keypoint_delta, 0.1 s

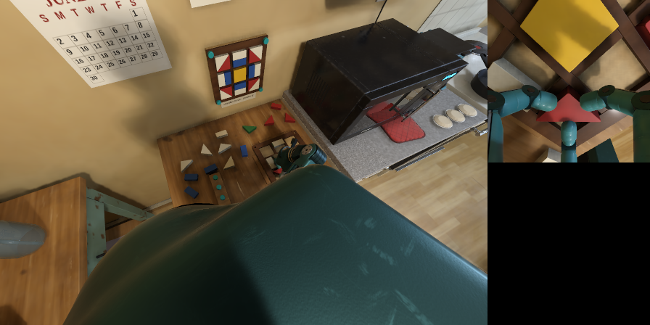R 179 715 327, -1 100 -2, 63 -1 -78, 30, tips 0 -23 136, 20 11 136, -20 12 137. Base. Head -46 62. Camera 742, 0 89 46, 100 0 0

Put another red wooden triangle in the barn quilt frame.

R501503502509499489491500511t500510494i486492490m514492491 B500500500
